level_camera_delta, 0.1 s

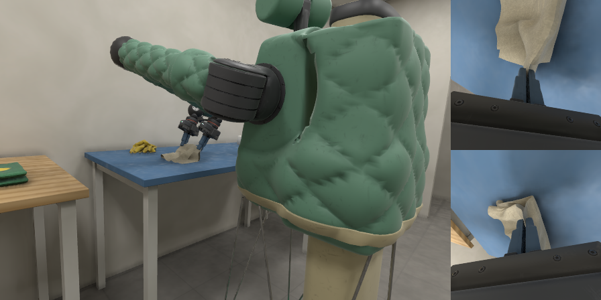R -218 171 1348, -25 88 -39, 66 45 60, 3. L -117 171 1238, -43 88 -21, 61 45 65, 2. Base. Camera 1040, 1 14 99, 100 -4 0

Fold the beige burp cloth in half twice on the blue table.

R512514510495501505498 L512513510496500505503 B500500500
